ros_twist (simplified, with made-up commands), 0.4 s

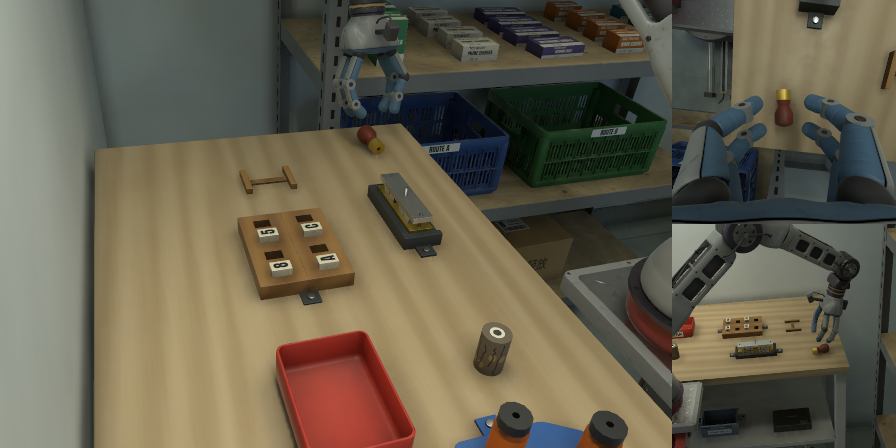R 527 -536 876, -4 31 -95, 99 14 0, 45, tips 18 -31 147, 18 31 147, -18 30 147, -18 -30 147. Base. Camera 913 366 1299, -29 -77 -57, -95 31 6

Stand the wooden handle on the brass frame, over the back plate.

twist: {linear: {x: -0.003, y: 0.005, z: -0.038}, angular: {x: 0.00, y: 0.00, z: 0.00}}
gripper: {position: 0.032}
thumb: {thumb_x: 0.000, thumb_y: 0.017, thumb_z: -0.005}
index: {index_x: 0.000, index_y: -0.022, index_z: -0.005}
middle: {middle_x: 0.000, middle_y: -0.024, middle_z: -0.004}
ring: {ring_x: 0.000, ring_y: 0.021, ring_z: -0.005}
cmd_vel: {linear: {x: 0.000, y: 0.000}, angular: {z: 0.000}}
